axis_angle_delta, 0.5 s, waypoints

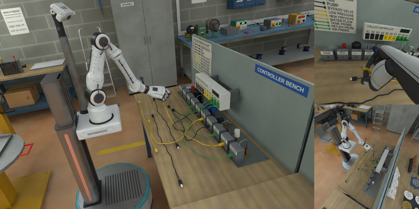R 564 175 120, 38 37 -85, 88 -42 21, 0, tips 26 52 154, 26 81 156, 9 64 88, -14 61 79, -31 59 72. Base. Camera 238 -1368 912, 15 87 -47, 97 -22 -11

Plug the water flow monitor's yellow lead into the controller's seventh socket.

position: 3.4 -7.6 6.5; rotation: -0.21 -0.46 -0.86 20.0; thumb: 0.3 2.0 -1.0; index: 0.4 -2.0 -1.1; middle: 0.0 0.1 0.0; ring: -0.1 0.0 -0.1; little: 0.1 0.0 0.0
base: 0.0 0.0 0.0
